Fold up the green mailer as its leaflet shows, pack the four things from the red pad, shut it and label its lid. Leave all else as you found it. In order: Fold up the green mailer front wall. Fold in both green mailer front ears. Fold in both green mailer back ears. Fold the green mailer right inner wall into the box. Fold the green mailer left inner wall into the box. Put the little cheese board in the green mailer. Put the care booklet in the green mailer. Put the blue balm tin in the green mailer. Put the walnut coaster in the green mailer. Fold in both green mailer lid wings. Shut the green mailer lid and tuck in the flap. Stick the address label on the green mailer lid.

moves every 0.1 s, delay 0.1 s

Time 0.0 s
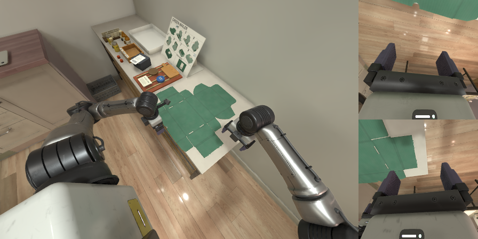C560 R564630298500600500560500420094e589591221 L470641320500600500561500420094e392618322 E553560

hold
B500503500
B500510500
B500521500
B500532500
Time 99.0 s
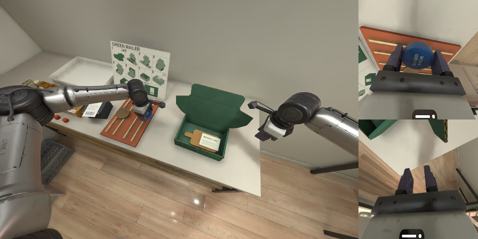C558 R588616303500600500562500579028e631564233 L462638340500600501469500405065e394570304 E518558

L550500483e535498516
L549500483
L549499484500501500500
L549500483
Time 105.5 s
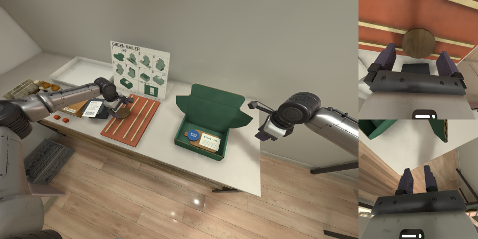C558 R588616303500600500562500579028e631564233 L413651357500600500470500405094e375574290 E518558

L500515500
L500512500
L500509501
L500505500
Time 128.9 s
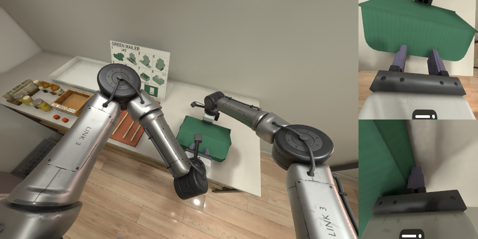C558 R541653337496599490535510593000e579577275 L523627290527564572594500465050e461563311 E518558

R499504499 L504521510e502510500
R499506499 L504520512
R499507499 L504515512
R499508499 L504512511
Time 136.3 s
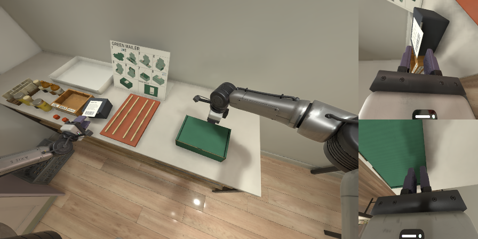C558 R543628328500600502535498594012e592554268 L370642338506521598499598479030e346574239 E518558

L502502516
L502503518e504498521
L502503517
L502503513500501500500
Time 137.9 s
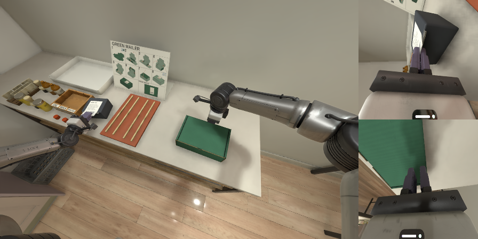C558 R543628328500600502535498594012e592554268 L371642347506520598499598480000e348574249 E518558

hold
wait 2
L500498499
L502493499
L508485499498501500500
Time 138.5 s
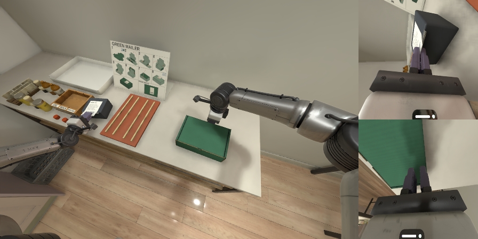C558 R543628328500600502535498594012e592554268 L371642347506520598499598480000e348574247 E518558

L515479498497501500500
L521475498497500500500
L527473498497500500500
L534475496496501500500
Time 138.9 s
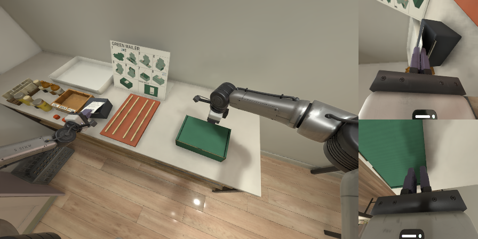C558 R543628328500600502535498594012e592554268 L380631346507525597499597475000e346572242 E518558

L541478494495502500500
L548484491495502499500
L554489490494503499500
L556493489494503498500
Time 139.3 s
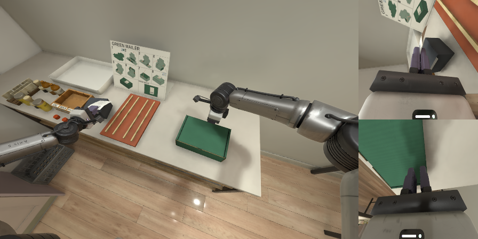C558 R543628328500600502535498594012e592554268 L400624343510532594499595467000e347571245 E518558

L558495489494503498500
L558496489494504498500
L559496489494504498500
L558496489494503498500
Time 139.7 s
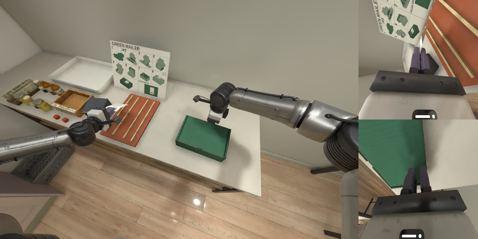C558 R543628328500600502535498594012e592554268 L426622338516541590500591459000e352574259 E518558

L558496489494503497500
L558496489494504497500e528504545
L558495489494504498500
L557495489495504498500
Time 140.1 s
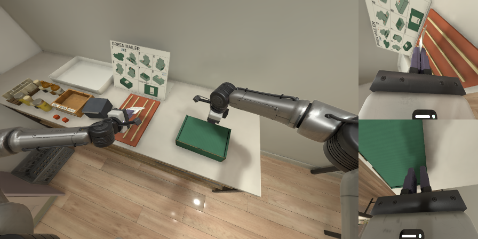C558 R543628328500600502535498594012e592554268 L448620334521547586501588452000e364576278 E518558

L558498488497503498500
L557501486501503499500
L557503484504504500500e553514540
L556504484508504501500e557517536
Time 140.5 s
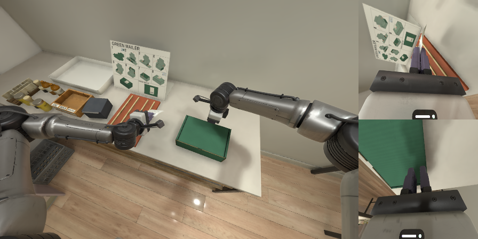C558 R543628328500600502535498594012e592554268 L473619328526548584500587450000e384581297 E518558

L556506484511504501500e563521531
L555507483511504501500e563521525
L555506482512504501500e564521519
L554507481512503501500e564521514
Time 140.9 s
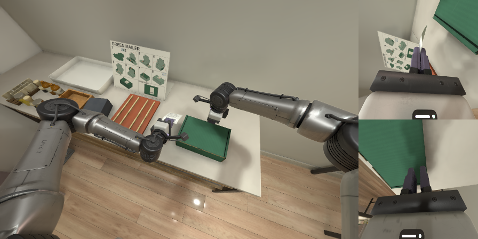C558 R543628328500600502535498594012e592554268 L497622322530536588496593464000e411590308 E518558

L552508481511503500500e563519508
L548508482510503500500e556516503
L543509482509502500500e551517498
L539510483507501499500e546516495
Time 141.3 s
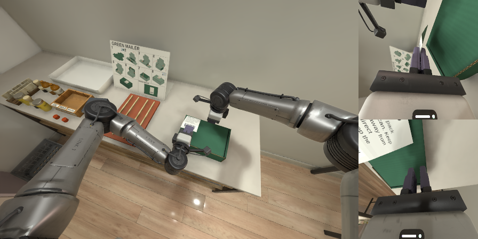C558 R543628328500600502535498594012e592554268 L519625314534521592494598480000e437598310 E518558

L534511485506501498500e540514493
L528512487505501498500
L522514489503500499500
L513517492
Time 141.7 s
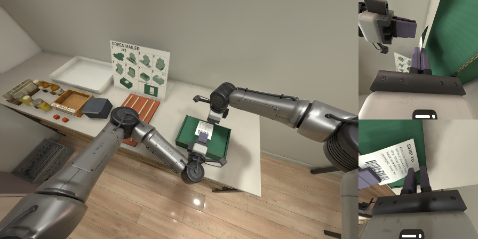C558 R543628328500600502535498594012e592554268 L533630308535512593496599489000e451605307 E518558

L504518495498500501500
L499515497496500502500
L498510497496501502500
L499505498
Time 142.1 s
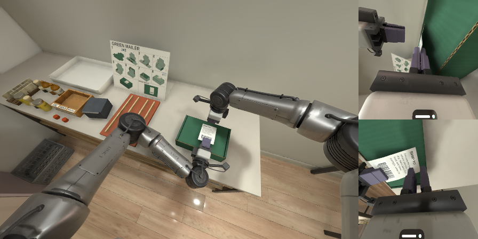C558 R543628328500600502535498594012e592554268 L535637305534516593494599486000e452609305 E518558

L500502499499500500500
hold
hold
R500507496
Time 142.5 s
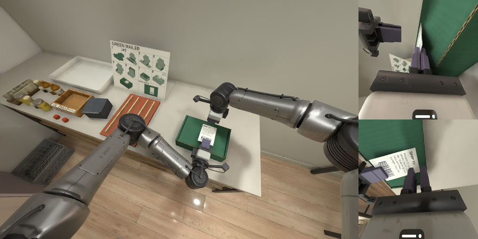C558 R543628328500600502535498594012e592554268 L535638305535517592494599484000e452609305 E518558

R499513492
R499516489500500499500
R498516490
R498518492
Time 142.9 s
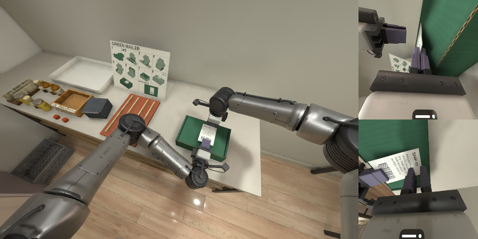C558 R542634324501600502535497594012e593557268 L535638305535517592494599484000e452609305 E518558

R499518495
R499516498
R499514499e497505502
R500510500
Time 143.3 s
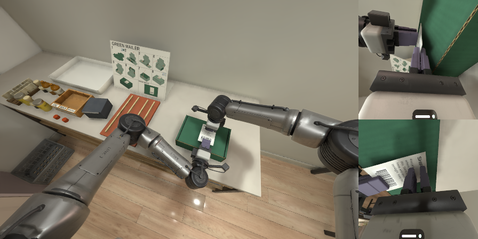C558 R542642322501600502535497594012e593560269 L535638305535517592494599484000e452609305 E518558

R500507500
R500507500500501500500
L499500499500500500513
R500506499
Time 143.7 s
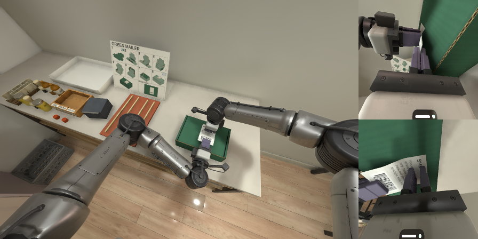C558 R542642323501600503535497593012e592560269 L535638305535517592494599484000e452609305 E518558

hold
hold
hold
hold
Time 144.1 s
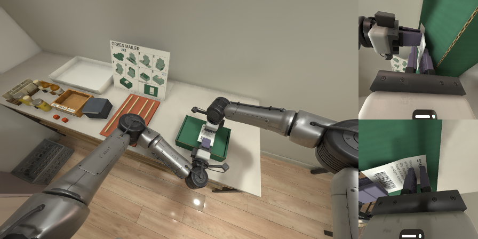C558 R542642323501600503535497593012e593560269 L535638305535517592494599484013e452609305 E518558

hold
L498500496499500501500
L497500493497500501500
L496501489496500501500e501499500
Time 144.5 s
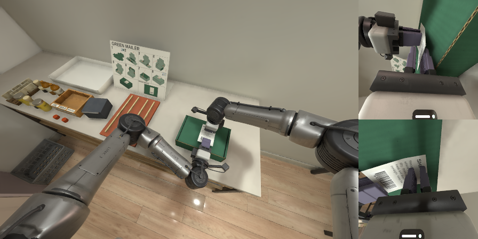C558 R542642323501600503535497593012e592560269 L535638304535518592493598483013e452609305 E518558

L495501489496500502500
L495500488496500502500
L495500489495500502500
R500503498 L496500490496500502500
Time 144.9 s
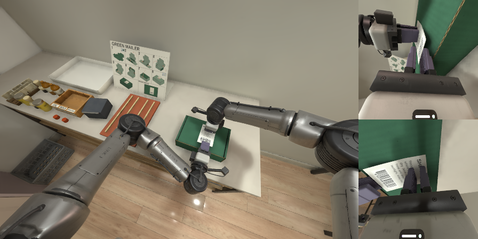C558 R542642323501600503536497593012e592560269 L533638299534526590491597476013e452610304 E518558

R500499498 L496499491496500502540
R500496497 L496494492494500502540
R499493497 L495489495492500503540
R497494494 L494484496490500504540
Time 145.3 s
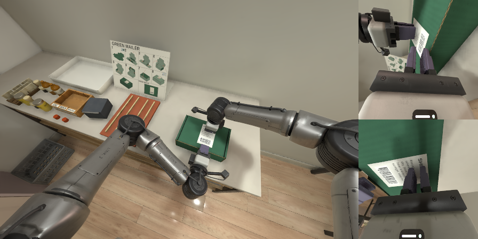C558 R542641322501600502536497593012e593559268 L531635296533535588487594467021e451610305 E518558

R494498487 L493481495488500505539
R493502481 L492480493487500505500
R493503482 L492480494487500505500
R496505489 L493482495488500504500e498491504
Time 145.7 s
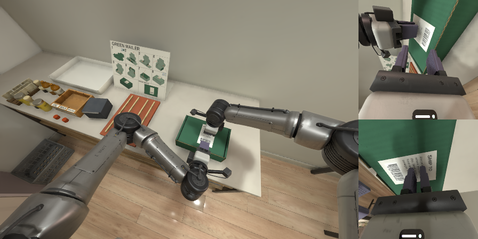C558 R539641315501600502536497593012e595558267 L528627293530553579481585450057e449607306 E518558

R499507496 L494486496490499504500e500493503
R500508499 L497492497
R500507500
hold
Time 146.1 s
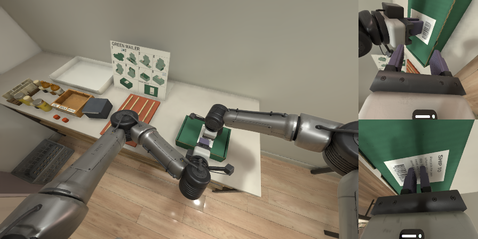C558 R539643314501600503536497593012e595559267 L526623292528561574478579443060e449605307 E518558

hold
R499503499e499498500
R499499498e499497500
R499496498e500495499
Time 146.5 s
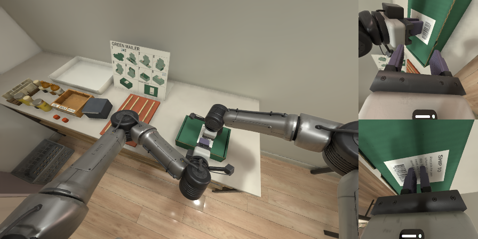C558 R538642314501600503536497593012e594558267 L526623292528561574478579443060e449605307 E518558

R499493498
R497495493
R495498486
R493501482
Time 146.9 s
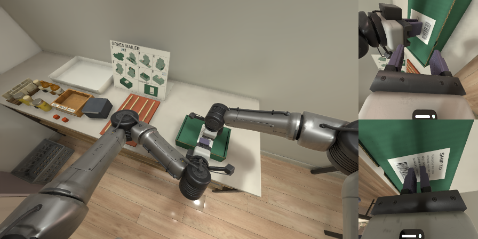C558 R537640310501600502536497593012e595556267 L526623292528561574478579443060e449605307 E518558

R493503482
R496505488
R497508493
R498510496
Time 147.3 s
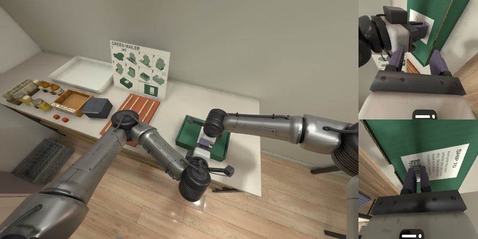C558 R536641306500600501536499593012e596556266 L526623291528561574478579443059e449605307 E518558

R498510497
hold
hold
hold
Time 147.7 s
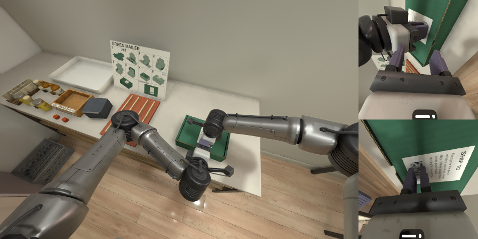C558 R535642306499600499536501593012e596557266 L526624291527562573477578442059e449606307 E518558

R500501498
R500495498504499498540
R500486501504499498540e499484498
R501478506504499498540
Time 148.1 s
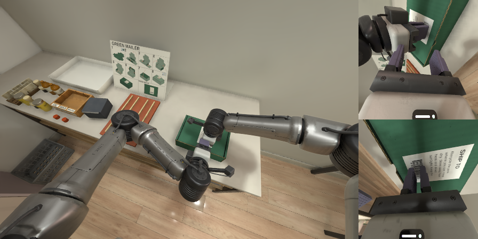C558 R536640306500600499536501593012e596556266 L526622291528561574478579443061e450605307 E518558

R504470513504499499540
R507468520503499499540
R510469524501500499540 L500500501499500500500
R509471524501500500534 L500500500
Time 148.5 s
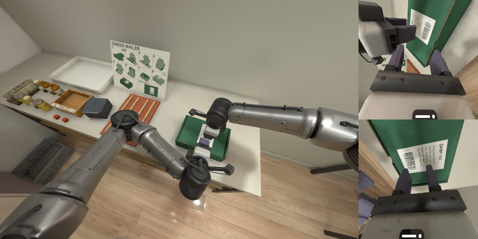C558 R538627313501600502536498593046e596550265 L526623292528561574478579443060e449605307 E518558

R508475522
R507479518e496491500
R504488510 L500500500
hold
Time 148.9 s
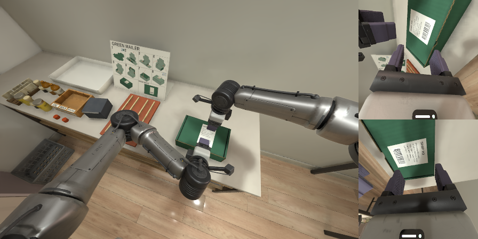C558 R541618321501600503535497593071e595546264 L526623292528561574478579443060e449605307 E518558

R500501500
hold
hold
hold
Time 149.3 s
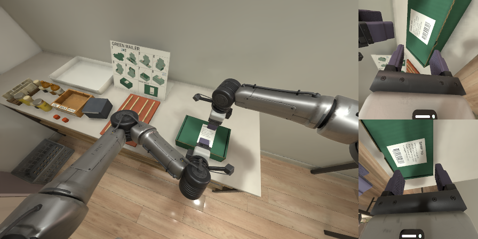C558 R541619321501600503536497593071e595546264 L526623292528561574478579443060e449605307 E518558

hold
hold
hold
hold
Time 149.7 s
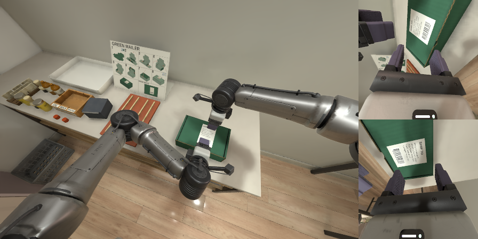C558 R541619321501600503536497593071e595546264 L526623292528561574478579443060e449605307 E518558

hold
hold
hold
hold
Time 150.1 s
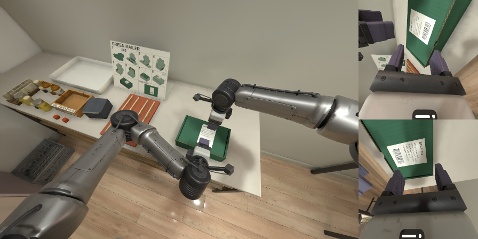C558 R541619321501600503536497593071e595546264 L526623292528561574478579443060e449605307 E518558

done
